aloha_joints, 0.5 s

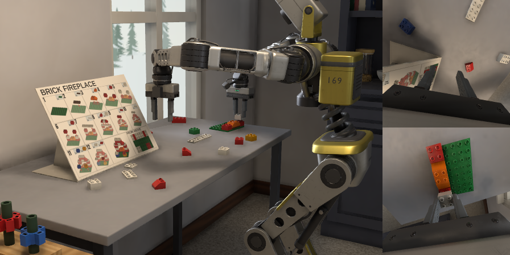R joints 102 55 -116 113 -90 72 -25, 403 -239 56, 0 0 -100, 99 -16 0, 30. L joints 101 47 -104 90 -83 84 -45, 490 250 122, 0 0 -100, -100 -6 0, 50. Torso joints 308. Base. Camera -439 1731 479, 47 -86 -22, -88 -48 0
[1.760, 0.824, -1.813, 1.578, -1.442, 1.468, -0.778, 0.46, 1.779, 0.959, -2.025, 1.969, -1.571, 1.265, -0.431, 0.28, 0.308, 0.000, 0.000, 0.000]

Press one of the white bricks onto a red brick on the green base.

[1.760, 0.823, -1.813, 1.578, -1.441, 1.468, -0.778, 0.46, 1.765, 0.946, -2.027, 1.964, -1.580, 1.253, -0.419, 0.19, 0.308, 0.000, 0.000, 0.000]
